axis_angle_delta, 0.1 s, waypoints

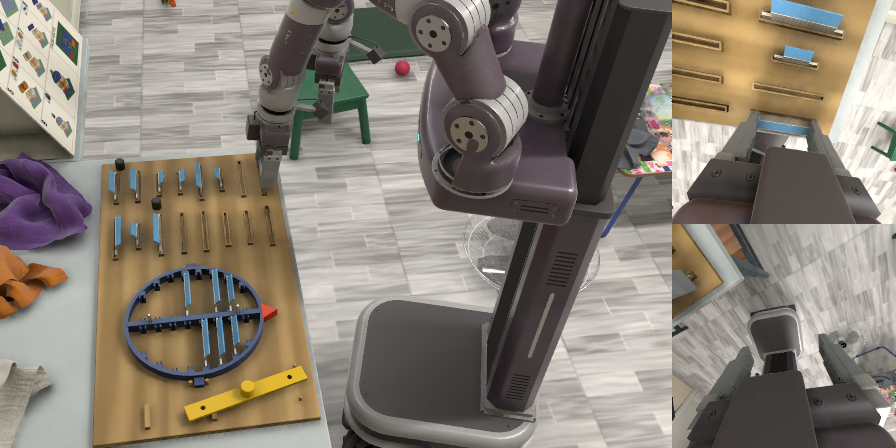R 331 -113 88, 0 0 -100, 0 -100 0, 94. L 427 49 35, 13 4 -99, 31 -95 0, 69. Base. Camera 182 1196 1072, 6 -70 -71, -99 -14 5

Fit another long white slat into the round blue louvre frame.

right position: 0.0 0.0 0.0
left position: 0.1 0.5 2.7; rotation: -0.50 0.86 -0.09 0.3; gripper: 6.1
base: 0.0 0.0 -0.1
